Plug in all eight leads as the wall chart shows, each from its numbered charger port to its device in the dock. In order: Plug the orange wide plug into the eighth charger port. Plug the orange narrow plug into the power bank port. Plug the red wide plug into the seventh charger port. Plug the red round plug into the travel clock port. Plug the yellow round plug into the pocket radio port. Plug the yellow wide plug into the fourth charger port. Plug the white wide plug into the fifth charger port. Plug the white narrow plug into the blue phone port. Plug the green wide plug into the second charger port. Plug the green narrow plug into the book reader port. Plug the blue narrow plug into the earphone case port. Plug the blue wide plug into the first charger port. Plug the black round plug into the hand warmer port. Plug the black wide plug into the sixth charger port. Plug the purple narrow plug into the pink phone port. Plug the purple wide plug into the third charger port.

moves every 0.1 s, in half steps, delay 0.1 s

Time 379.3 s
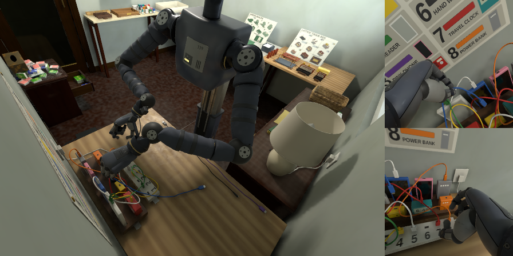C546 R436677392495587451403484482015t518525606i517568608m506544574r490540566l479539560e422633489 L443653334468594486576534556000t515462625i516446626m506455563r490457556l478458551e557628348

L515498513502500502500
L528496526504500504500
L534496534504500506500
L534496534506500506500
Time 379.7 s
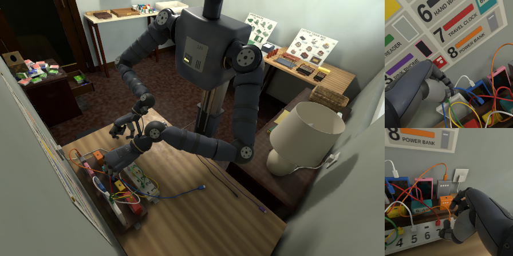C546 R436677392495587451403484482015t518525606i517568608m506544574r490540566l479539560e422633489 L446652336467594487575534556000t515462625i516446626m506455563r490457556l478458551e560629349

L534494532506500504500
L534490530506500504500e534498500
L536484534509500507500e538498502
L541480537511500509500e544498505
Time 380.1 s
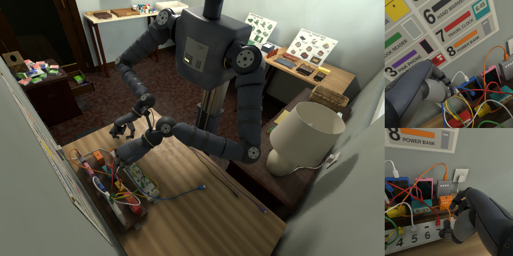C546 R436677392495587451403484482015t518525606i517568608m506544574r490540566l479539560e422633489 L453651344463593491574535558000t515462625i516446626m506455563r490457556l478458551e567630350

L543474539511500511500e546498505
L543472537511500511500
L538476534511500509500
L532478528510500507500
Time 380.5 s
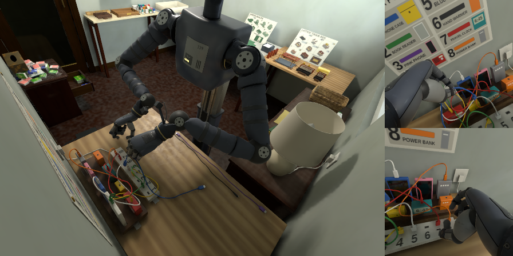C546 R437677392495587451403484482015t518525606i517568608m506544574r490540566l479539560e422633489 L461646352456590498571536561000t515462625i516446626m506455563r490457556l478458551e577630351

L517488517
L506496506502500502500
hold
hold
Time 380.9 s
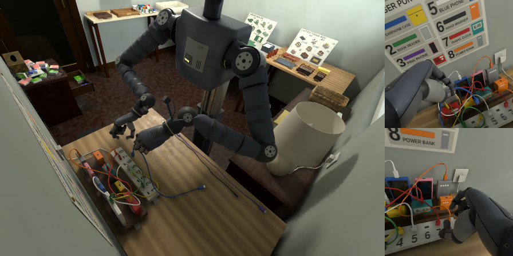C546 R436677392495587451403484482015t518525606i517568608m506544574r490540566l479539560e422633489 L465643356453588502569536562000t515462625i516446626m506455563r490457556l478458551e582629352

hold
hold
hold
hold
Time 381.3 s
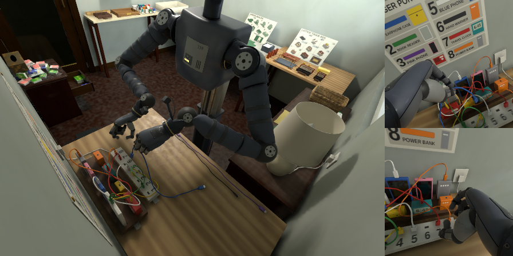C546 R436677392495587451403484482015t518525606i517568608m506544574r490540566l479539560e422633489 L465643356453588502569536562000t515462625i516446626m506455563r490457556l478458551e582629352

hold
hold
Rt500499502i499502503
Rt500492511i498511512
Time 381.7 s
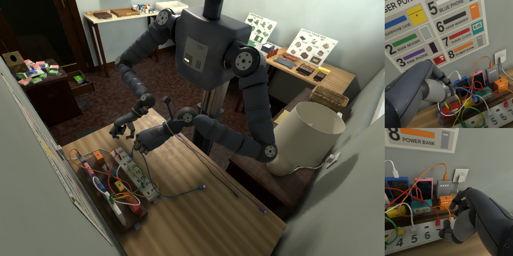C546 R436677392495587451403484482015t518525606i517568608m506544574r490540566l479539560e422633489 L465643356453588502569536562000t515462625i516446626m506455563r490457556l478458551e582629352

Rt502479517i498525516
Rt499469514i499532511
Rt499472505i500521503
Rt497484499i501511498
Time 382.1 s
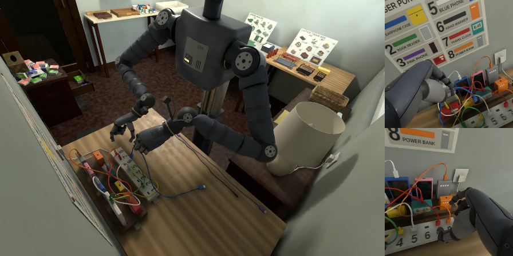C546 R436677392495587451403484482050t518504624i514595625m506544574r490540566l479539560e422633489 L465643356453588502569536562000t515462625i516446626m506455563r490457556l478458551e582629352

hold
hold
R503488492502488502500t499501500i500499500
R507474484506476504500t499509501i499490500
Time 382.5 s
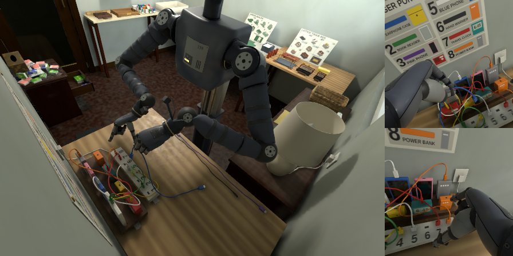C546 R436677392495587451403484482069t516488623i515602625m506544574r490540566l479539560e422633489 L465643356453588502569536562000t515462625i516446626m506455563r490457556l478458551e582629352

R507464478508470503500t500514501i500490500
R508460473508466501500t500514500i500492499e469460490
R510458471506464502500t500512500i500491500e467456488
R510458471506462504500t500513500i500488500
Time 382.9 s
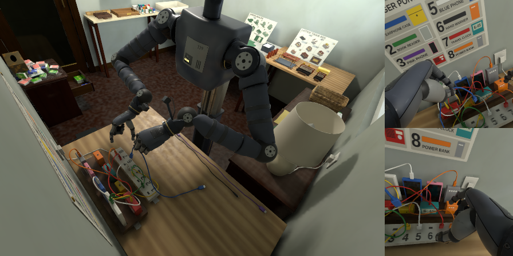C546 R438671388502589455409483462050t515502624i515590625m506544574r490540566l479539560e417627487 L465643356453588502569536562000t515462625i516446626m506455563r490457556l478458551e582629352

R510460473508462503500t500514500i500489500
R512464471508464501500t500512500i500489500
R514470469508464501500t500509500i500489500
R516474465508464503500t500508500i500494500
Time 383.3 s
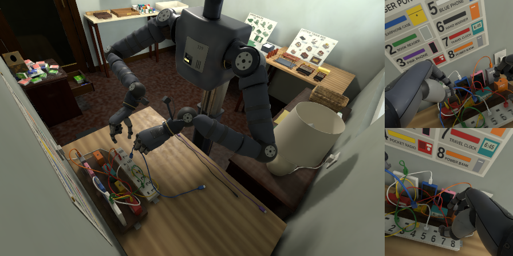C546 R441663382512592462423484438027t515518624i515576626m506544574r490540566l479539560e411618484 L465643356453588502569536562000t515462625i516446626m506455563r490457556l478458551e582629352

R518480463508464503500t500502500i500495500e484460467
R521488459508464501500t500503500e487462461
R523492456506464502500i500495499e493468458
R523496460506466504500t501507499i501491498m500500498r500500498l500501498
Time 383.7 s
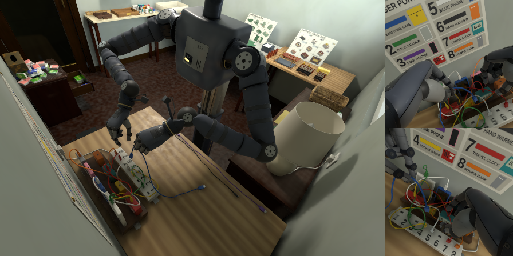C546 R445659374518594472443487419017t515524624i515569626m506544574r490540566l479539560e408610477 L465643356453588502569536562000t515462625i516446626m506455563r490457556l478458551e582629352

R518498467506472504500t500501500i500501500m500500501r500500501l501500500
R515498477504480502500r500500501l500500501
R507498488502490500500
hold
